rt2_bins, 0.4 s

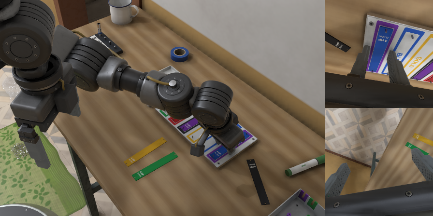R 457 8 274, 0 0 -100, 0 100 0, 110. L 742 255 31, 20 28 -94, -80 61 0, 32. Camera 734 -327 746, -18 67 -72, 97 26 0

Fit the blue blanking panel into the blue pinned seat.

0 128 128 128 128 128 128 0 128 129 123 128 128 128 181
